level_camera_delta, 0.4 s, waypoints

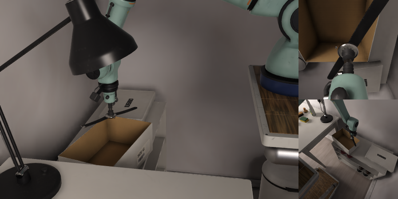R -149 544 1113, 0 100 1, -99 0 17, 0. Camera 703, -1 40 92, 100 2 0

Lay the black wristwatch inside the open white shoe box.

R501502408500444500500
